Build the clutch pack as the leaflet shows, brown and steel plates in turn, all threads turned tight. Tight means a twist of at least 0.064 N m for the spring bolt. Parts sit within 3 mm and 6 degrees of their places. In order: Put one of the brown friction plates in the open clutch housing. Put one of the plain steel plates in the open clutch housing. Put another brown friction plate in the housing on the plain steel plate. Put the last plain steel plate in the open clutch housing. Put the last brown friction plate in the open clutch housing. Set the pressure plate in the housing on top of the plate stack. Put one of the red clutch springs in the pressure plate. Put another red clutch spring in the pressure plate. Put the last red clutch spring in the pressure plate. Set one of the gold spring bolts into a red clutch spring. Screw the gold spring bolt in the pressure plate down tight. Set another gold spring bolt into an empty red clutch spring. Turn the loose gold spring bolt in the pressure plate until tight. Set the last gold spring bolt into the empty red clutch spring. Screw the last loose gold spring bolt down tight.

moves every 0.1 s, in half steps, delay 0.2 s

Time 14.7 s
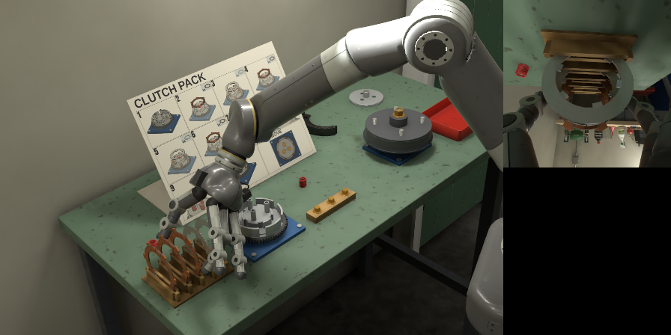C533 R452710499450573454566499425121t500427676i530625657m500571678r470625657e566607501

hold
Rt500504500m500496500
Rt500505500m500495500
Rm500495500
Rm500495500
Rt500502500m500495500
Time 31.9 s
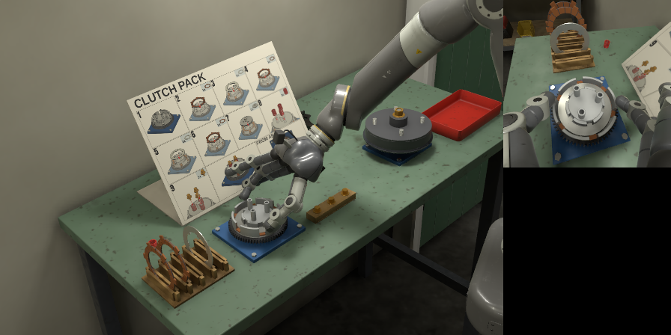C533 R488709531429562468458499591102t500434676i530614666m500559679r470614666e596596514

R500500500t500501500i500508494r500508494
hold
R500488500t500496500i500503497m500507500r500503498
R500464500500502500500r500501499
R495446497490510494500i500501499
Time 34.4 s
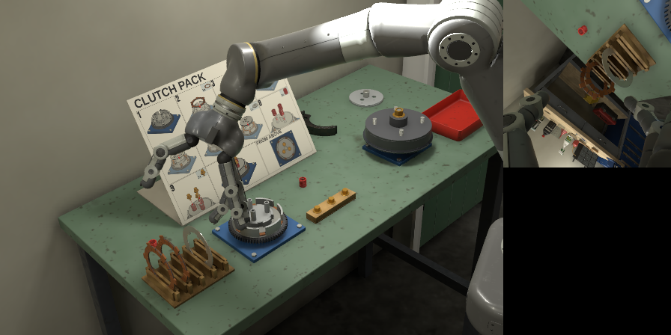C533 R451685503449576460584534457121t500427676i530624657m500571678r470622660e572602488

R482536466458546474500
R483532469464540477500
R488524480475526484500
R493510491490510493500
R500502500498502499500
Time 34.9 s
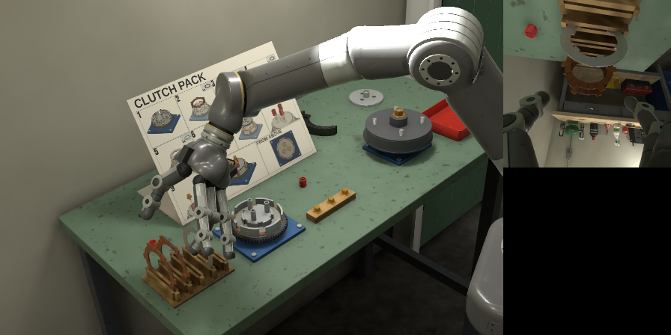C533 R447693495450573454567500426121t500427676i530624657m500571678r470622660e564607485

hold
hold
R500522500
R499546498
R499558498
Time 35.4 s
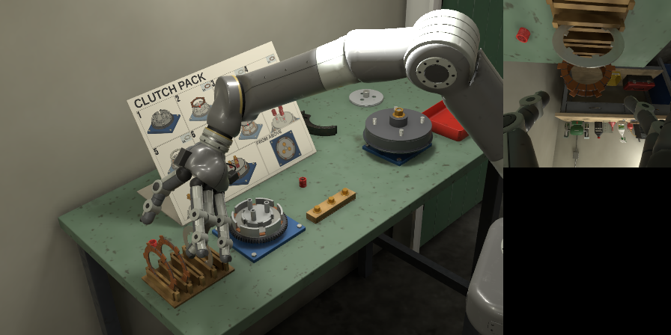C533 R447695495450573454566498425121t500427676i530624657m500571678r470622660e564607485

R500558500
R502550499
R500540500
R500522500
R500506500
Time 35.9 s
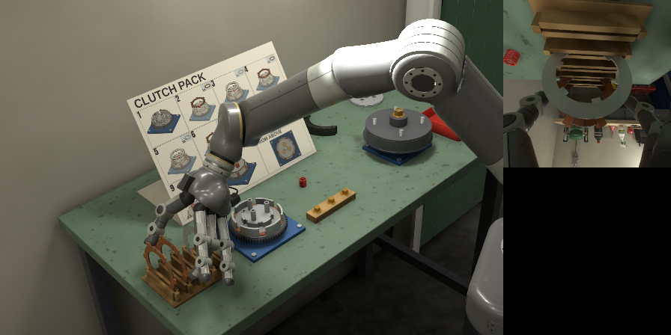C533 R447709494450573454566498425121t500427676i530624657m500571678r470622660e558611486

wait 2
Rt500505500m500495500r500503497
Rm500494500
Rm500494500
Rm500494500
Rt500502500m500494500
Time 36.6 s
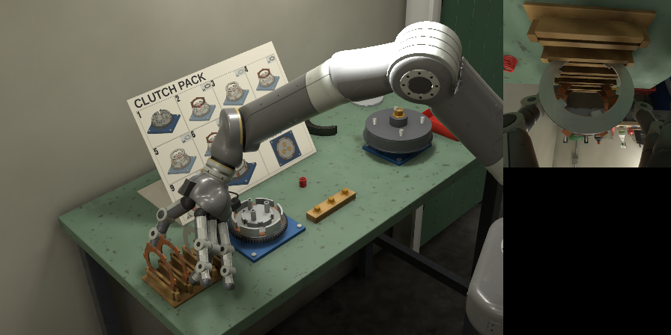C533 R447710494450573454566498425111t500431676i530624657m500565678r470621660e558612486

Rt500503500m500494500
Rt500501500i500499501m500496500r500503497
Ri500495504m500496501r500500499
R500498500i500494505r500499501
R500486500t500504500i500493505m500495500r500499500
R500474500i500495504m500495500r500501499
R502464499i500495504
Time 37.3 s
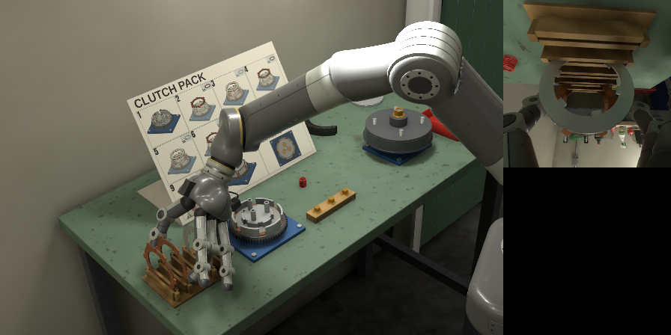C533 R447710494450573454566498425108t500431676i530620661m500562678r470618663e559611486

R502460501r500495503
R501446502502498501500
R501428504507494504500
R510426507522478511500
R518438514536460517500
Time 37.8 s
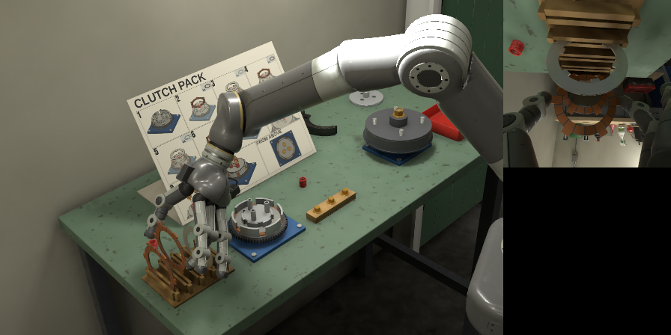C533 R447695495449573455568502427107t500431676i530614666m500562678r470613665e564607485

R524448520543452519500
R530456527545450521500
R538464531546450523500
R541472534546452523500
R544482538545452521500
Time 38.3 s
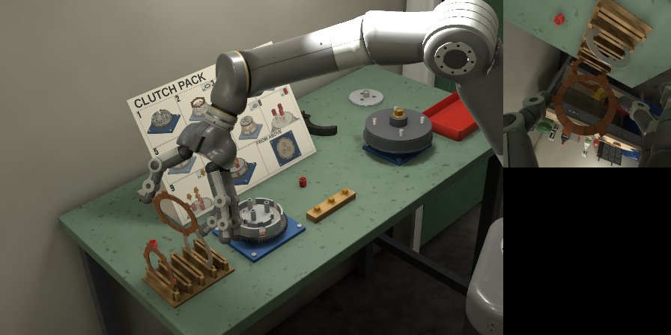C533 R453682500452580463586535464107t500431676i530614666m500562678r470613665e575600487

R546488537545452521500
R546496537545452521500
R546502539547452520500
R546508539547450520500
R546514537545450521500
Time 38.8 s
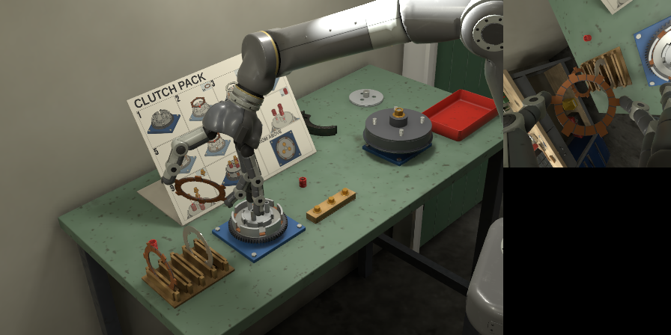C533 R466679511449582476579556525107t500431676i530614666m500562678r470613665e589594489

R546520537546452523500
R543526536546452523500
R538530531543454519500
R535532530540458518500
R530532525538462517500
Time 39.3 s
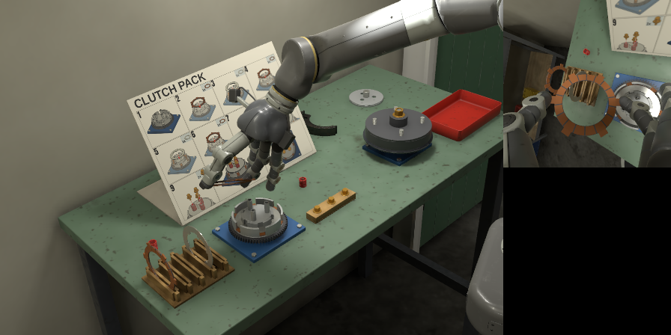C533 R478684521440579486542546578107t500431676i530614666m500562678r470613665e601591491

R527530522533464516500e514498513
R522532519531466514500e508500514
R522534521531466514500
R521534517531468514500
R518532514529470515500
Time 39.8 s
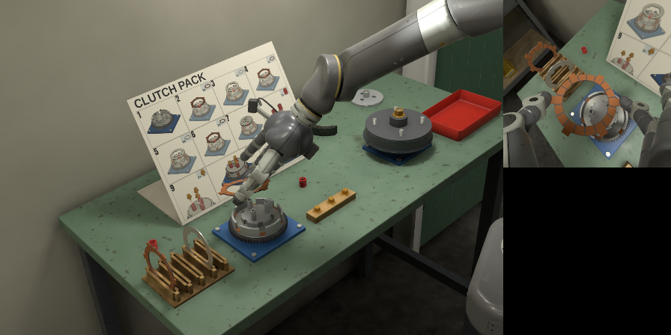C533 R485694528432573489502517598107t500431676i530614666m500562678r470613665e604591494

R514534513524476510500
R508536508514484506500
R504530501
R502514499
R500502500500500500500
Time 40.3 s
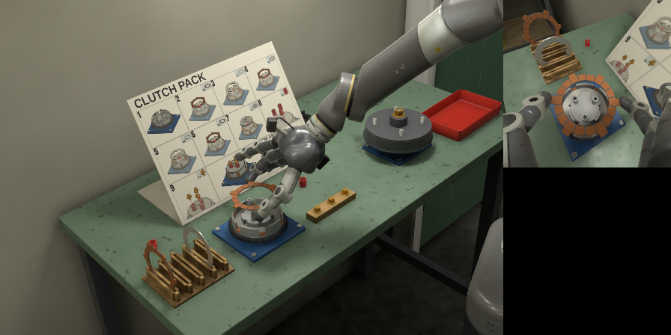C533 R488703531428569488483499599107t500431676i530614666m500562678r470613665e601592497

hold
R500500500
R500508500502500499500
R499522498501500498500
R498532499
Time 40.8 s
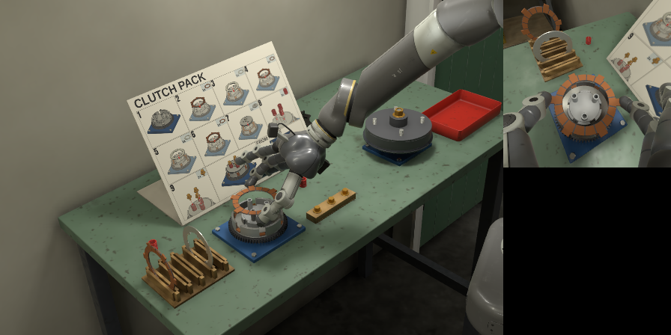C533 R488704531428569488483499598107t500431676i530614666m500562678r470613665e600592497

R500534500
R500532500
R500532500
R501524502
hold
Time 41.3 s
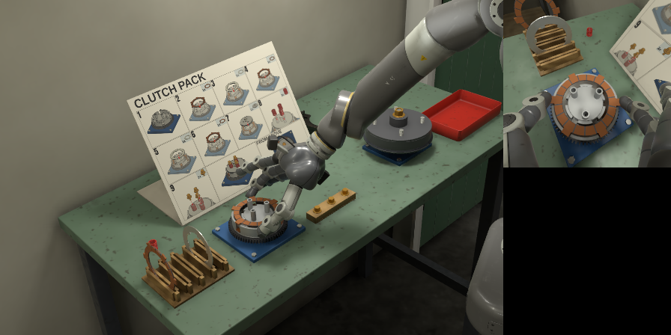C533 R488712531429569488483499598107t500431676i530614666m500562678r470613665e594594500

hold
R500500500
hold
Rt500502500m500498500
Rt500499500m500499500
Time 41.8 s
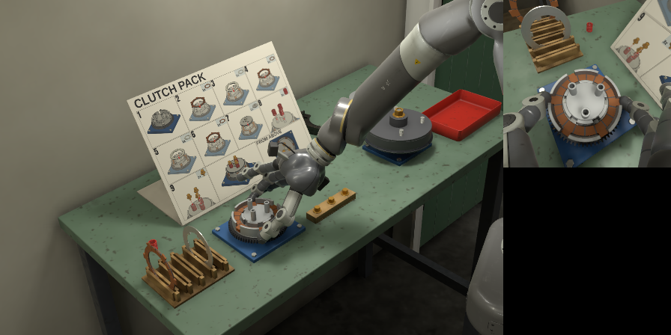C533 R488714531429569488483499598107t500431676i530614666m500562678r470613665e593594500

Rt500498500m500502500
Rt500497500m500503500
Rt500496500m500504500
Rt500493500i500503498m500509500r500503498
Rt500496500i500507495r500507495
Ri500508494r500508494
Ri500507494r500507494
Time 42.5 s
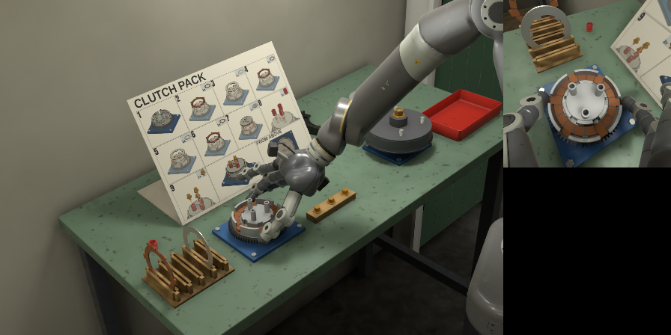C533 R488714531429569488483499598123t500425676i530618662m500572678r470618662e593594500

Rt500502500i500505496m500499500r500506495
R500486500t500506500m500495500r500504497
R500466500
R499456498493508496500t500503501i500498501m500496501r500498502
R497456497483522490500t500501500i500500499m500498500r500500501
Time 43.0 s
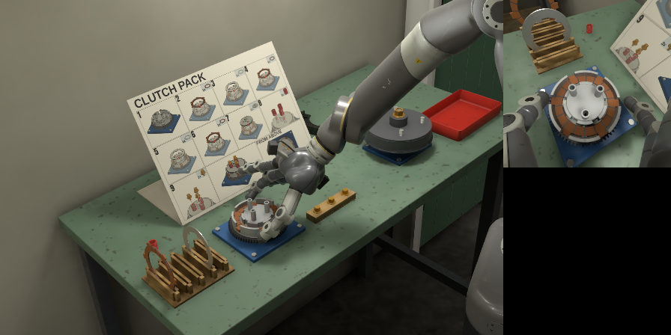C533 R488710531429569488483499598116t500429676i530625657m500569678r470625656e595593499

R495458495476530488500t500499500i500499500m500496500r500499501
R494460493472532487500t500501500i500502499m500499500r500500499e516494477
R493466496472534487500t500502500i500501500m500497500r500499500e506496478
R490468494469536486500t500502500i500501500m500501500r500503497e505498480
R490468493469538484500e502500483
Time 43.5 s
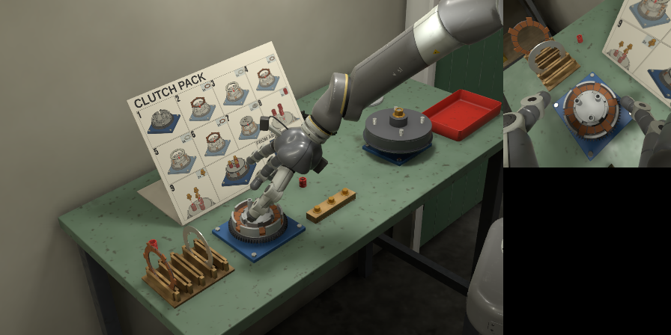C533 R487700530434574490510521597112t500430676i530625657m500565678r470620661e601591493

R487468491467538484500r500505496e495500483
R484468486464542483500r500505496e487500483
R479470483461546480500r500503497e481504484
R474474480459550480500e473506487
R471480477457550481500r500502498
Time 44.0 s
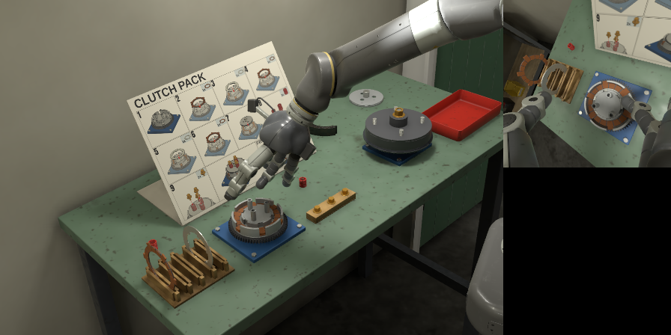C533 R483691526443581489550546574111t500431676i530625657m500566678r470624658e599591489

R467486472457550481500
R465494472459550480500
R465502472459548480500
R466506474457548481500
R466510474457550481500
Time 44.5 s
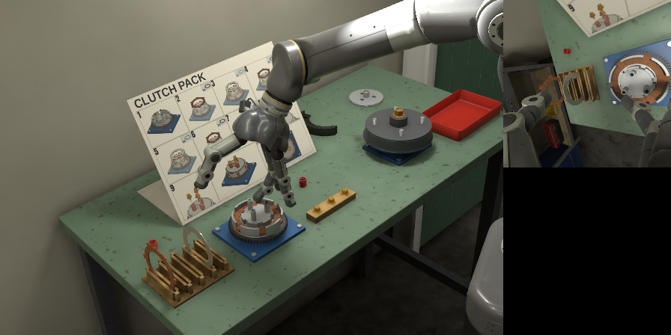C533 R475688519452586481583551520111t500431676i530625657m500566678r470623658e587595485

R468512474457550481500
R467512472458548483500e449526481
R468514474460548482500e449528479
R467514472459548480500
R468512476457548481500
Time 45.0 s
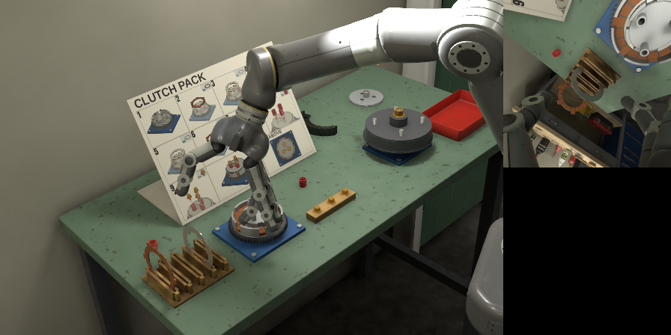C533 R466691511456584468587530461111t500431676i530625657m500566678r470623658e573602480

R471510479462544483500
R475508478467540486500
R483504482476526490500
R494500493491510496500
hold
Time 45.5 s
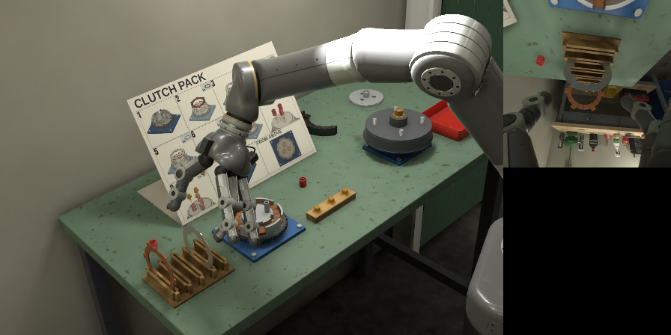C533 R458694504455579458566498425111t500431676i530625657m500566678r470623658e565607478

hold
R500504500
R500524500
R500544500500498500500
R500556500
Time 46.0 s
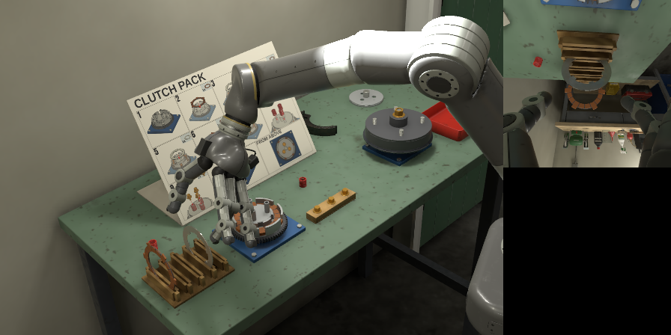C533 R458696504454579458566499425111t500431676i530625657m500566678r470623658e564607478

R500558500
R502552499
R502540499
R502522501
R500506500
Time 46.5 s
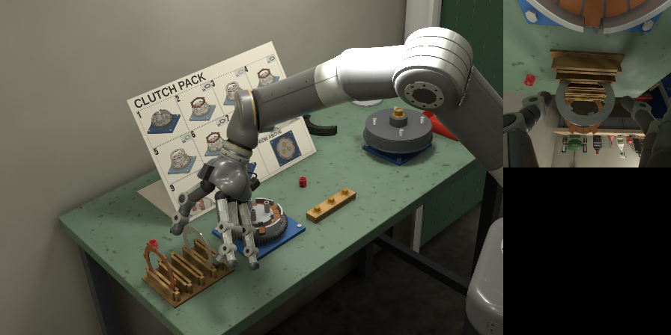C533 R458710504455579458567499426111t500431676i530625657m500566678r470623658e559611478

hold
hold
Rt500504500m500496500r500502498
Rt500505500m500495500
Rm500495500
Rt500503500m500495500r500502498
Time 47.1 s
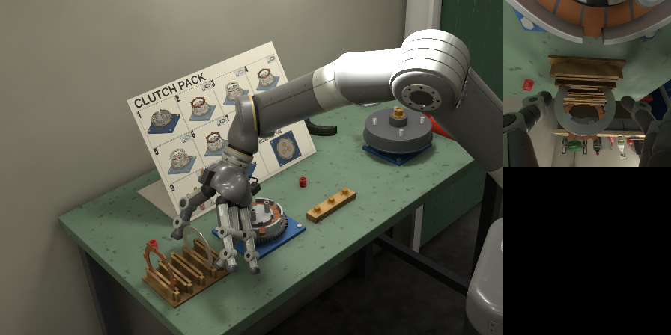C533 R458711504455579458567499426108t500433676i530625657m500564678r470623659e558612478

Rt500502500m500495500
Rt500503500m500495500
Rt500504500m500495500
Rt500504500m500495500
Rt500504500m500495500
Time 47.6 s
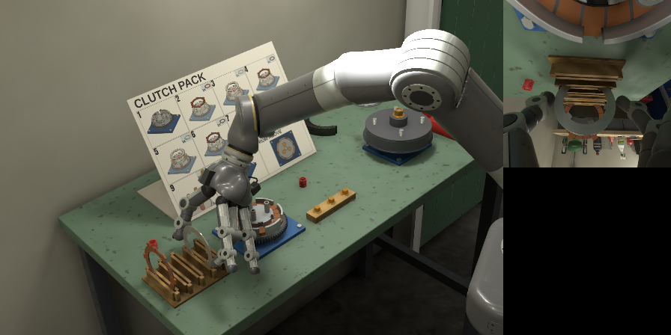C533 R458711504455579458567499426095t500437676i530625657m500556678r470622660e558612478

Rt500499500m500499500
Rt500501500i500498502m500496500r500501499
Ri500496504r500499501
R500498500t500504500i500495504m500495500r500498501
R500488500i500496503r500498501
R500474500i500496503r500499501
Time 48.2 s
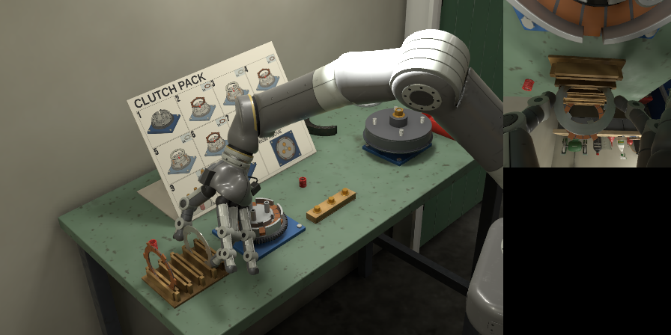C533 R458710504455579458567499426091t500439676i530620661m500553678r470619662e559612478

R501466502i500495504r500495504
R501462502i500495504
R500448500500498500500i500496503r500498501
R502434499505494503500r500499501
R505434505518480512500r500498501
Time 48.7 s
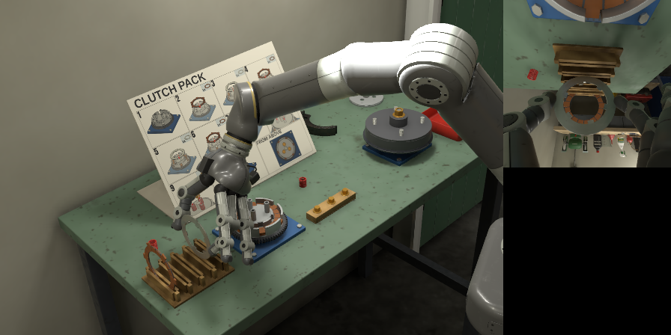C533 R458701504455579458567499426091t500439676i530614665m500553678r470614665e562609479

R510444507531464521500
R513452511539454527500r500499500
R518458514541452528500
R521462517543452528500
R524468520542452526500
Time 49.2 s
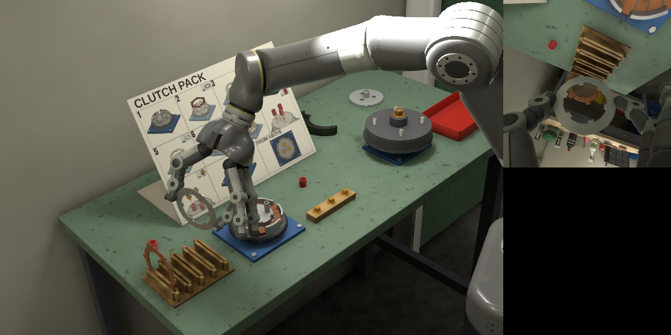C533 R461686507452581465584531456091t500439676i530614666m500553678r470613666e574601480

R529474523540452526500
R532480526540454526500
R533488528541454528500
R535496530541454528500
R535502530540452526500
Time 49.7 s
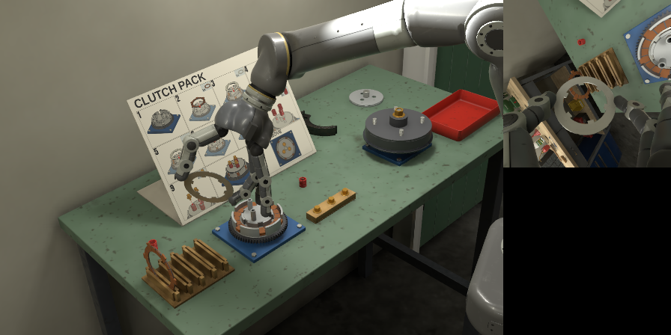C533 R469679514444579474579560514091t500439676i530614666m500553678r470613665e589594485

R535508530540452526500
R533516528540454526500
R530520527540456526500
R527522524538456525500e520496519
R525526524537458523500e513498523
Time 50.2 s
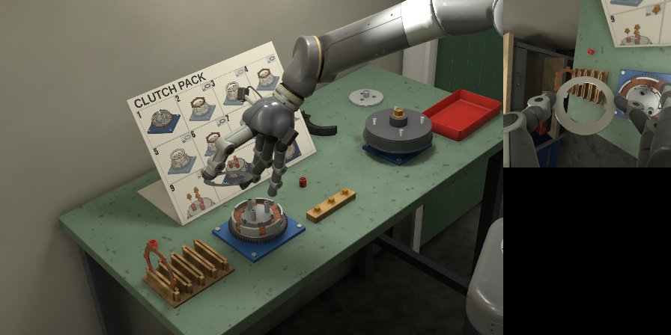C533 R478682522435573477544560567091t500439676i530613666m500553678r470613665e599591490

R525528522536458523500e508500521
R522528519536458523500e500502521
R519530517536458523500e494504524
R519534517536458523500e491504527
R519536516536458525500e488506532
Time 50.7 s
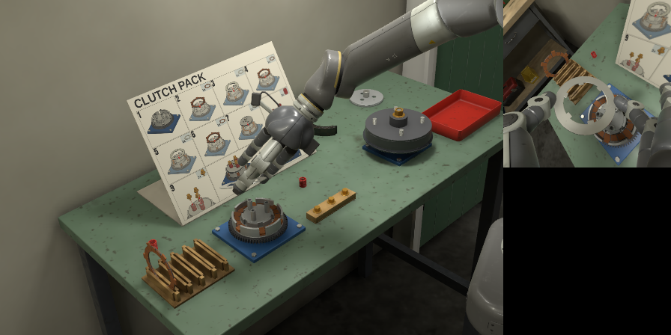C533 R484690527429566473499537593091t500439676i530613666m500553678r470613665e600592496

R517538516538456525500e486508539
R515540517538458525500e486512545
R511540511526470518500e484512540
R505536505512486507500
R502520499
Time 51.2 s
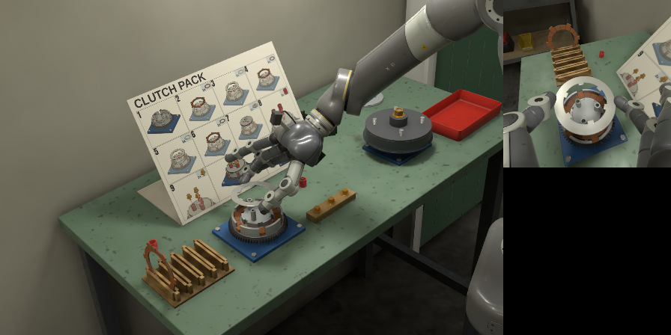C533 R488700531427559467460502592091t500439676i530613666m500553678r470613665e596594506

R502508499500498500500
hold
hold
R498510501503500497500
R498522501505500496500
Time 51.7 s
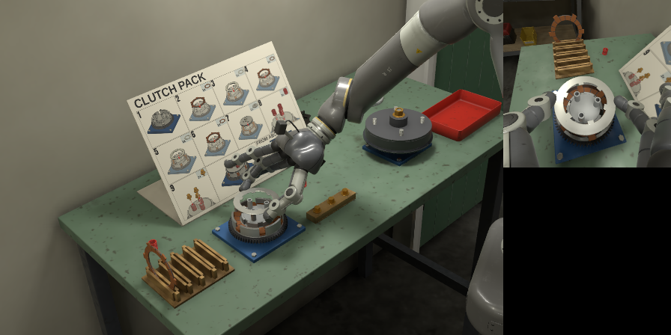C533 R488703531427559466458500591091t500439676i530613666m500553678r470613665e594595508

R498526501503500497500
R500522500
R499512498
hold
hold
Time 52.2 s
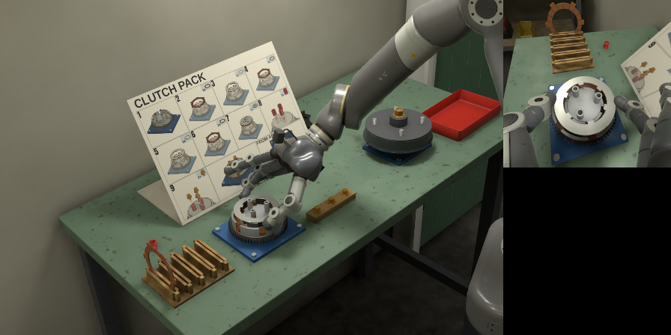C533 R488708531428562467457499590091t500439676i530613666m500553678r470613665e592596510

R500502500t500501500m500498500
Rt500499500m500499500
Rt500498500m500501500
Rt500497500m500503500
Rt500496500m500504500
Rt500492500i500503498m500510500r500503498
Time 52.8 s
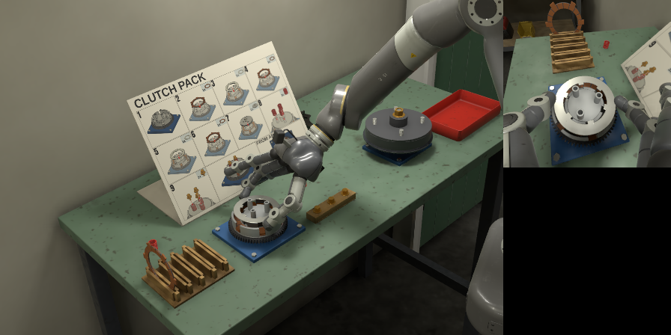C533 R488708531428562467457499591093t500438676i530613666m500555678r470613665e592596510

Rt500491500i500507495r500507495
R500500500500502500500i500508493r500508494
Rt500500501i500506494r500507494
Rt500503500i500504496r500505496
R500496500t500501500i500505496m500503500
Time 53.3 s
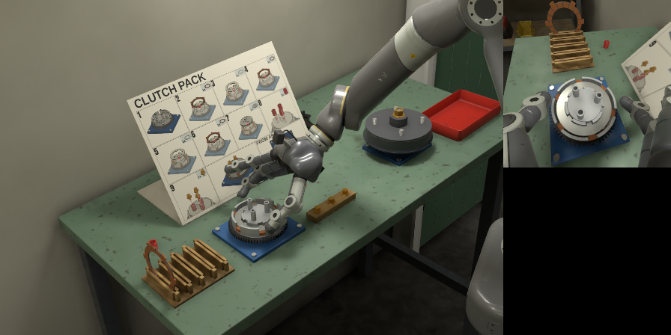C533 R488709531428562468458499591112t500429676i530620661m500564678r470620660e592596509

R500476500t500496500m500507500
R499454498497502497500t500495500i500505496
R492442494484516488500i500504497e521486463
R481440493470532481500e515488456
R474446489464538477500e513490463
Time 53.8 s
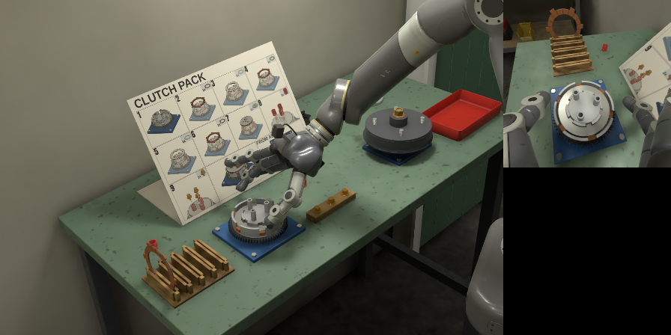C533 R488702531429562468461502592119t500428676i530623658m500570678r470624657e596594505

R473452487464540477500
R469458486464540477500
R464464483463540477500
R460466482462542475500
R457470479462542475500
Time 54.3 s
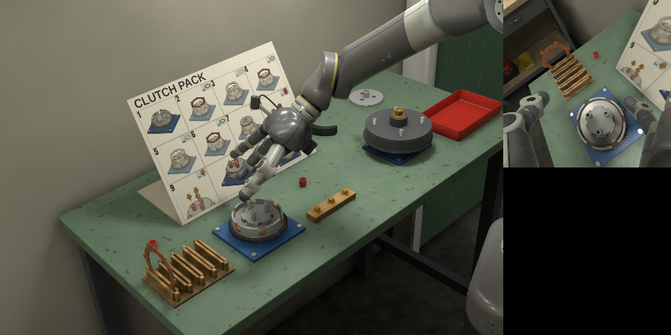C533 R480688528432568472500538592121t500427676i530624658m500571678r470624657e597592498

R456474475462542475500
R451478474460544474500
R448480471458546474500
R447486467455548473500
R448490463455548471500
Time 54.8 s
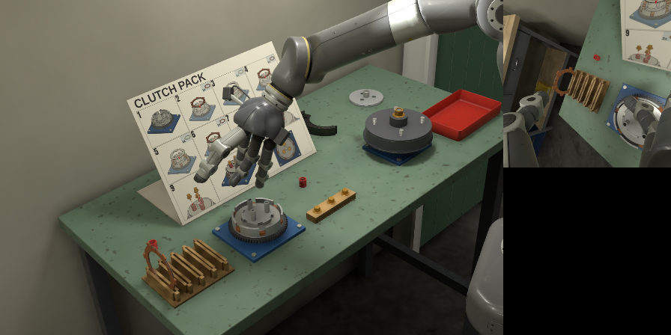C533 R468681521438574472546562563121t500427676i530624658m500571678r470624657e590594496

R448494461455550471500
R449500458455550471500
R454506455455548473500
R458514452455550473500
R463520450455550471500
